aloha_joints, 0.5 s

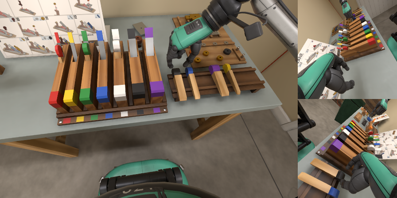R joints 58 54 -38 112 97 -84 -45, 455 -157 878, 1 -1 -100, 0 100 -1, 18, tips 15 23 124, 15 70 125, 6 43 74, -10 40 66, -22 39 59. L joints 60 81 -29 92 117 -90 -58, 469 397 970, 1 0 -100, -33 94 0, 18, tips 15 -24 125, 15 -70 126, 7 -43 74, -10 -40 66, -21 -39 60. Torso joints 172. Base. Camera 167 -11 1196, 48 -9 -87, -14 -99 3
[1.051, 1.409, -0.504, 1.601, 2.039, -1.578, -1.015, 0.19, 0.015, -0.024, 0.125, 0.015, -0.070, 0.126, 0.007, -0.043, 0.074, -0.010, -0.040, 0.066, -0.021, -0.039, 0.060, 1.008, 0.951, -0.655, 1.950, 1.696, -1.472, -0.779, 0.19, 0.015, 0.023, 0.124, 0.015, 0.070, 0.125, 0.006, 0.043, 0.074, -0.010, 0.040, 0.066, -0.022, 0.039, 0.059, 0.172, 0.000, 0.000, 0.000]

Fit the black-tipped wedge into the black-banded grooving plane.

[1.051, 1.409, -0.504, 1.600, 2.039, -1.578, -1.016, 0.19, 0.015, -0.023, 0.125, 0.015, -0.070, 0.126, 0.007, -0.044, 0.073, -0.010, -0.041, 0.066, -0.021, -0.039, 0.060, 0.937, 0.958, -0.674, 1.942, 1.657, -1.413, -0.830, 0.19, 0.015, 0.024, 0.124, 0.015, 0.069, 0.125, 0.006, 0.043, 0.074, -0.010, 0.040, 0.065, -0.021, 0.039, 0.059, 0.172, 0.000, 0.000, 0.000]
